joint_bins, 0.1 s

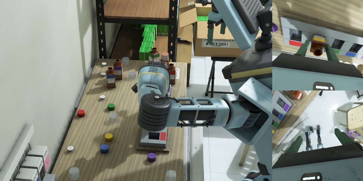R joints 153 41 -90 112 -57 101 -106, 398 -169 283, 0 0 -100, 0 -100 0, 110. L joints 138 57 -107 122 98 -84 94, 429 255 89, 0 0 -100, 50 -86 0, 56. Torso joints 385. Base. Camera -324 1384 1102, 50 -67 -55, -80 -60 -1

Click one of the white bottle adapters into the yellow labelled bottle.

128 128 128 128 128 128 128 255 131 128 131 127 132 124 127 130 128 128 128 128
